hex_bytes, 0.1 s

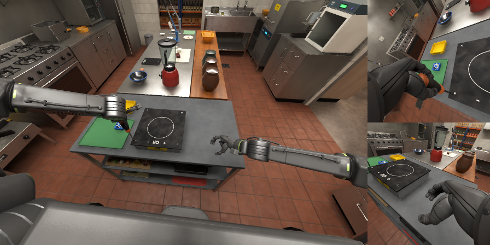R 152 548 275, -52 85 -8, -15 -1 99, 44, tips 12 11 104, 20 67 105, 5 68 105, -8 34 55, -18 33 50. L -283 463 364, 0 100 -1, 67 0 -75, 24, tips 13 -20 104, 20 -55 105, 5 -58 105, -9 -36 47, -18 -35 43. Base. Head 6 51. Camera 721, 0 78 62, 100 0 0

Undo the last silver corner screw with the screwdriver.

8008008008008008007348008008008008008008008008008008008008008008007FE80680180B804A9AE2C800800800800800800800800800800800800800800800800800800800800
